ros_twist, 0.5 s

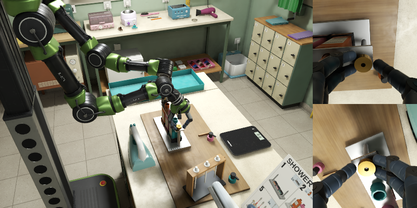R 585 -265 168, 0 -1 -100, -95 30 0, 26, tips 0 -22 145, 12 21 146, -12 21 146. L 584 -22 167, 0 0 -100, 16 99 0, 25, tips 0 21 145, 12 -22 146, -12 -19 146. Base. Camera 236 -1160 1006, 21 78 -59, 96 -28 -3

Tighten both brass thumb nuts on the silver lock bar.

right_twist: {linear: {x: -0.001, y: -0.001, z: 0.000}, angular: {x: 0.00, y: 0.00, z: 0.00}}
right_gripper: {position: 0.022}
right_thumb: {thumb_x: 0.000, thumb_y: 0.006, thumb_z: 0.000}
right_index: {index_x: 0.000, index_y: -0.005, index_z: 0.000}
right_middle: {middle_x: 0.000, middle_y: -0.008, middle_z: 0.000}
left_twist: {linear: {x: -0.001, y: 0.000, z: 0.000}, angular: {x: 0.00, y: -0.01, z: -0.01}}
left_gripper: {position: 0.022}
left_thumb: {thumb_x: 0.000, thumb_y: -0.003, thumb_z: 0.000}
left_index: {index_x: 0.000, index_y: 0.007, index_z: 0.000}
left_middle: {middle_x: 0.000, middle_y: 0.008, middle_z: 0.000}
cmd_vel: {linear: {x: 0.000, y: 0.000}, angular: {z: 0.000}}
